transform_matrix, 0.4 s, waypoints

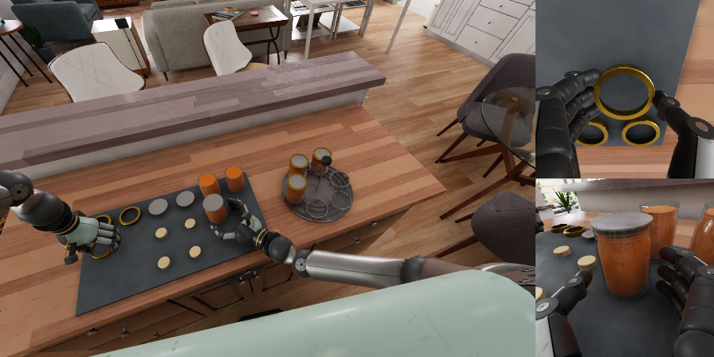R 498 69 54, 70 71 -13, 71 -70 0, 78, tips 0 -49 144, 23 47 147, 0 47 147, -23 46 146. L 464 449 58, -1 0 -100, -8 100 0, 65, tips 0 41 145, 23 -35 146, 0 -42 147, -23 -35 146. Base. Camera 126 -11 739, 58 -12 -80, -19 -98 0
right matrix: 0.092 0.713 0.695 0.498 0.093 -0.701 0.707 0.069 0.991 -0.001 -0.131 0.054; gripper: 0.078; thumb: 0.000 -0.049 0.144; index: 0.023 0.047 0.147; middle: 0.000 0.047 0.147; ring: -0.023 0.046 0.146
left matrix: -0.997 -0.082 -0.008 0.464 -0.082 0.997 0.004 0.449 0.008 0.005 -1.000 0.058; gripper: 0.065; thumb: 0.000 0.041 0.145; index: 0.023 -0.035 0.146; middle: 0.000 -0.042 0.147; ring: -0.023 -0.035 0.146
base: 0.000 0.000 0.000

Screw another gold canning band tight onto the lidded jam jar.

right matrix: 0.095 0.713 0.695 0.517 0.095 -0.701 0.707 0.087 0.991 -0.002 -0.134 0.052; ring: -0.023 0.047 0.146
left matrix: -0.848 -0.530 -0.008 0.484 -0.530 0.848 0.000 0.339 0.007 0.004 -1.000 0.100; gripper: 0.050; thumb: 0.000 0.017 0.140; index: 0.023 -0.023 0.144; middle: 0.000 -0.022 0.144; ring: -0.023 -0.022 0.144
